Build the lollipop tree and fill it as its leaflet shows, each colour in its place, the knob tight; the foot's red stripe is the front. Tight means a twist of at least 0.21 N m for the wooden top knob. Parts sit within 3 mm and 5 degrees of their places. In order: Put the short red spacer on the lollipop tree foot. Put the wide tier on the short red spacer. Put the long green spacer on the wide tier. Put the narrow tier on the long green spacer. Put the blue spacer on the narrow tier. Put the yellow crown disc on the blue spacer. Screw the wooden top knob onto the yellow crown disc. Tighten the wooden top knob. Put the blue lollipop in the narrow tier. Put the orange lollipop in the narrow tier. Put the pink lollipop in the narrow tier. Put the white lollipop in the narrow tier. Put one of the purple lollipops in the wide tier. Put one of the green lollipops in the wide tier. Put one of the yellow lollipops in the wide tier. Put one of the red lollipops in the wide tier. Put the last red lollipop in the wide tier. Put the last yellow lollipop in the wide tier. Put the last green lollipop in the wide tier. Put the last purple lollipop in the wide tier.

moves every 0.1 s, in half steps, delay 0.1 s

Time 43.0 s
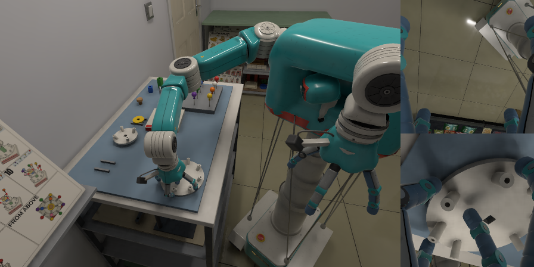C540 R474643364507598518530480593030t500460623i563500623m500503623r437500623e484577424 L555583317500600500430500571126t500573623i573500623m500427623r427500623e621540287

Rt500505500i496500500r504500500
Rt500505500i496500500r505500500
Rt500505500i496500500r505500500
Rt500505500i495500500r505500500
Rt500505500r499500500
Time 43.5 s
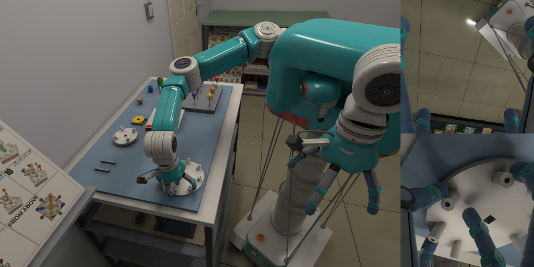C540 R474643364507598518530480593022t500467623i558500623m500503623r443500623e484577424 L555583317500600500430500571126t500573623i573500623m500427623r427500623e621540287

Rt500506498i490500501m500491495r511500501
Rt500519492i468500498m500474480r533500497
R502496501t500530484i450500488m500465463r552500487
Rt500531483i446500484m500472466r555500483
Ri446500484m500480477
Rm500481478
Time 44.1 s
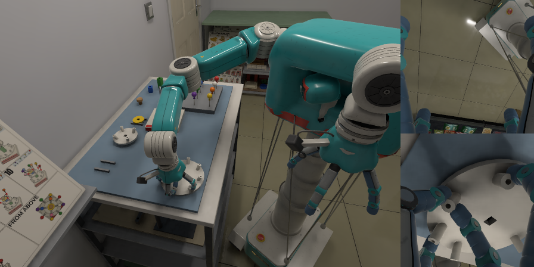C540 R474643364507598518530480593004t500471622i555500623m500488614r446500623e484577425 L555583317500600500430500571126t500573623i573500623m500427623r427500623e621540287

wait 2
Ri447499484m500481479r553499483
hold
Ri447499484m500482480r553499483
hold
Ri447499484m500482481r553499483
Ri447499484r553499483
Ri447498484m500483482r553498483
R500484500i447498484r553498483
R499460498i447498484r553498483
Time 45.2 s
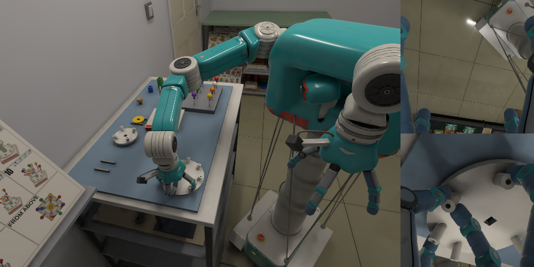C540 R474643364507598518530481593004t500471622i555500623m500488614r446500623e484577425 L555583317500600500430500571126t500573623i573500623m500427623r427500623e621540287

R496434507i447498484m500483482r553498483
R493416527500498500500i447498484m500484483r553498483
R491406542500496500500i448498484r552498483
R490398548500494500500i448497484m500484484r552498483
R489396551i448497484r552497483
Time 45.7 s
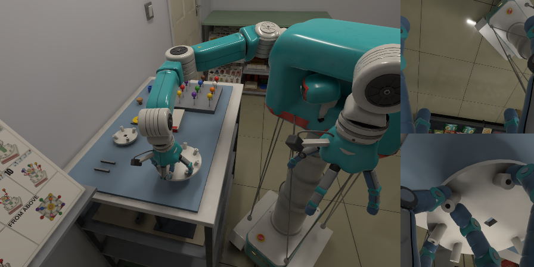C540 R472626369506598518529481594004t500471622i555500623m500488614r446500623e480568431 L555583317500600500430500571126t500573623i573500623m500427623r427500623e621540287

R488396549500496500500i448497485m500485485r552497484e488436547 Le500498500
R487400553502494499500i448497484r552497483e493426543
R487402557502494499500i448497484r552497483e498422548
R485412566502496499500i448497485m500485486r552497484e502432560
R480426580500496500500i448497484m500486486r552497483e503444574
